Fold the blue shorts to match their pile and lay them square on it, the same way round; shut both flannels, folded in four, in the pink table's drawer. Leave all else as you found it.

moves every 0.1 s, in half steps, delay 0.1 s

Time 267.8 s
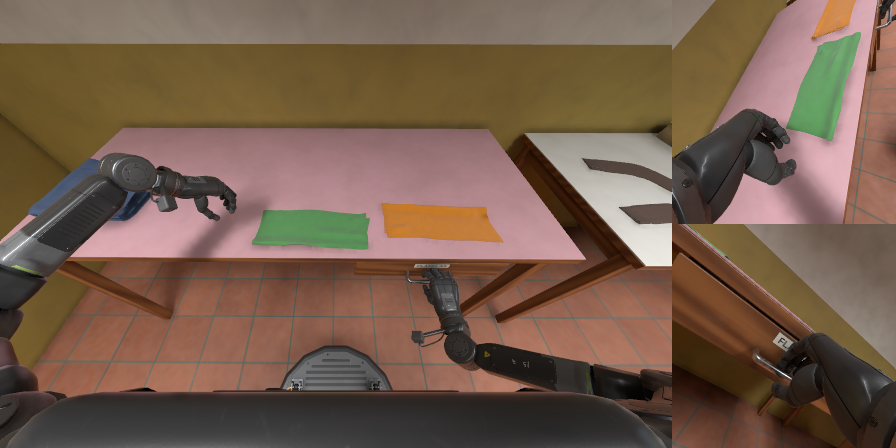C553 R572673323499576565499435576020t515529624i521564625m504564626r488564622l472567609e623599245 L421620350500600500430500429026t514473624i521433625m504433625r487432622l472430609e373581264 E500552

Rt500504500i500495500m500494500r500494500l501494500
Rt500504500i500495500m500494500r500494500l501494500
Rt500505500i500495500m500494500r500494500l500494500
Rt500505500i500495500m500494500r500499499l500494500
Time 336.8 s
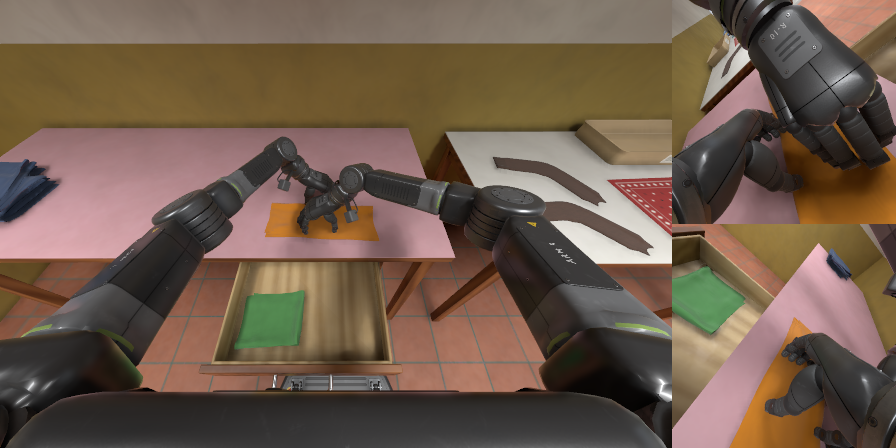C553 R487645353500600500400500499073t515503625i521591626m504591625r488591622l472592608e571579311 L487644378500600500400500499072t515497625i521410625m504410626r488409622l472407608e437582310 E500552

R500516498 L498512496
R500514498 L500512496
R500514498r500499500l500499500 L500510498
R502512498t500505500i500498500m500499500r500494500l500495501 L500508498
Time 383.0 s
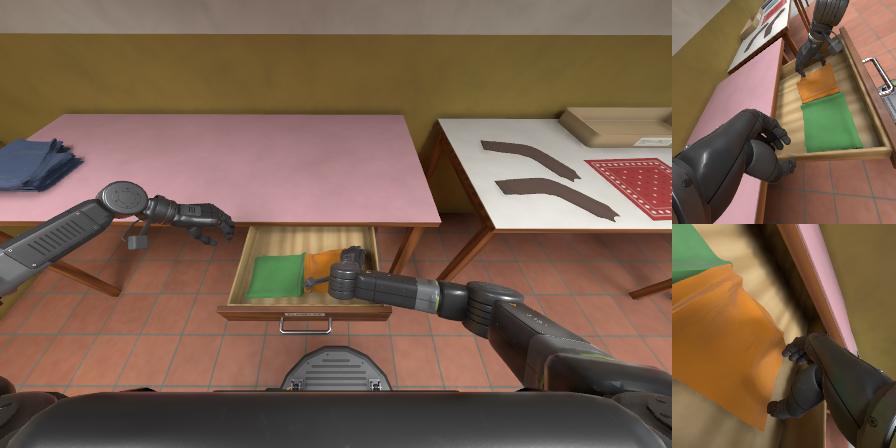C553 R515673333534594506492496600075t511502624i521592625m504592625r488592622l472594607e577615284 L419632335503600502409504459021t515471624i521435625m504435625r487435621l472433609e368573256 E500552

R502508498
R502506500
hold
hold
hold
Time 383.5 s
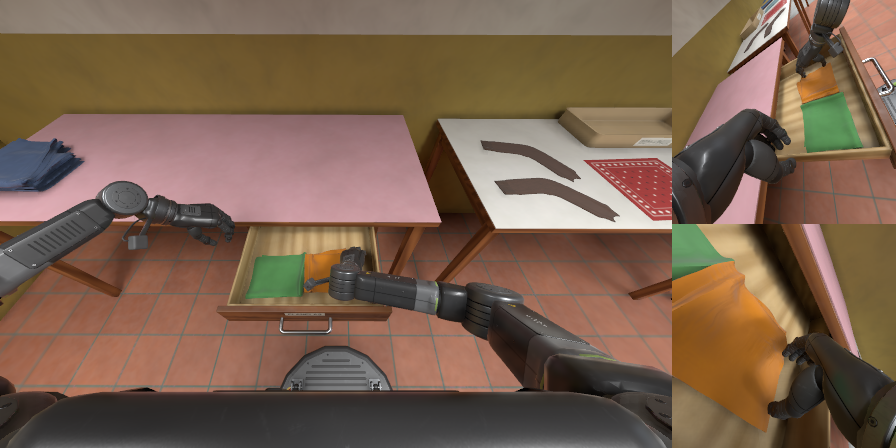C553 R516674333534594506492496600075t510502624i520592625m504592625r488592622l472594607e577616284 L419632335503600502409504459021t515471624i521435625m504435625r487435621l472433609e369573256 E500552

R504502498
hold
hold
R502502500
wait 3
R502502500
R500502502
R496502506
R494502508
R494502510
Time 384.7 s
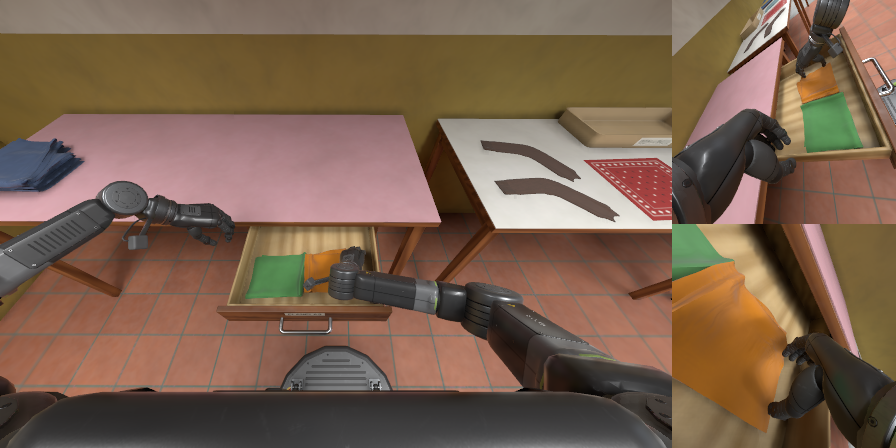C553 R515674334534594506492496600076t510501624i520591625m504592625r488592622l472594607e576616285 L419632335503600502409504459021t515471624i521435625m504435625r487435621l472433609e368573256 E500552

R492502510
R493504512
R493504512i501501500
R492504510
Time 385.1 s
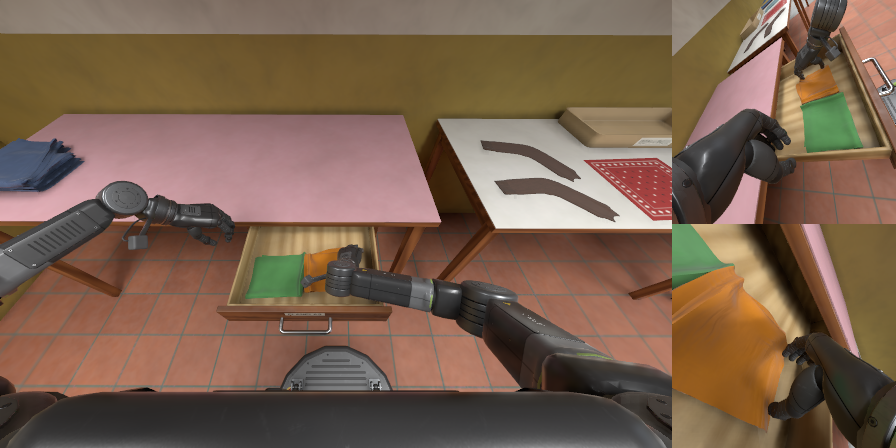C553 R513674336534594507492496600076t509501623i520591625m504592625r488592622l472594607e574616286 L419632335503600502409504459021t515471624i521435625m504435625r487435621l472433609e369573256 E500552

R492504510
R494504510
R494502510
R496504506
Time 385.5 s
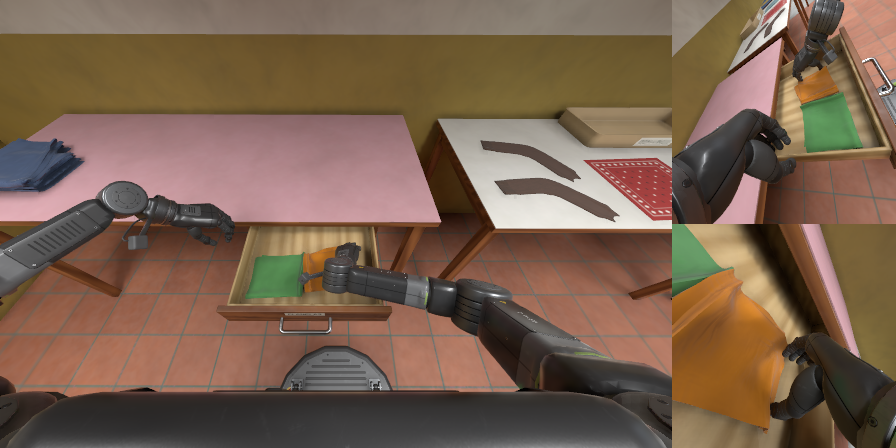C553 R511674338534594507492496600076t509501623i520591625m504592625r488592622l472594607e572615287 L419632335503600502409504459021t515471624i521435625m504435625r487435621l472433609e369573256 E500552

R498504504
hold
hold
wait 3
R502494500
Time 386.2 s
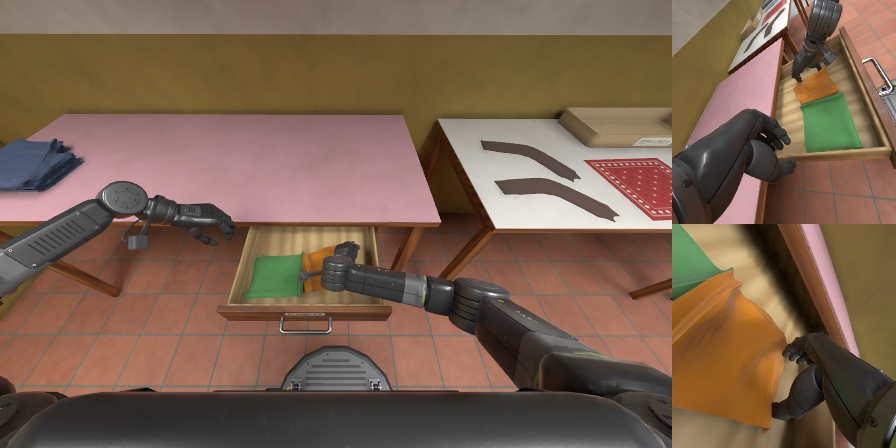C553 R511674338534594507492496600076t509501623i520591625m504592625r488592622l472594607e571615287 L419632335503600502409504459021t515471624i521435625m504435625r487435621l472433609e369573256 E500552

R502488500
R502478500
R504466498
R506456496500500502500
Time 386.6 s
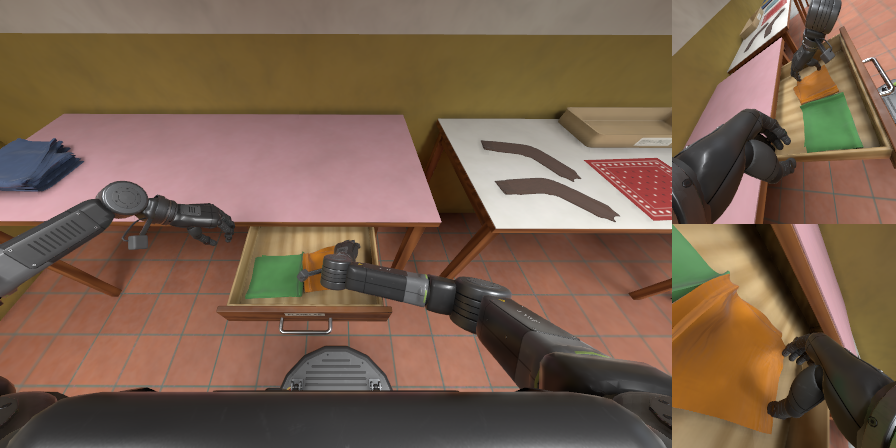C553 R511670338534594507492496600076t511502624i521592625m504592625r488592622l472594607e572615287 L419632335503600502409504459021t515471624i521435625m504435625r487435621l472433609e369573255 E500552

R506452496502500504500
R508458496
R504476496
hold
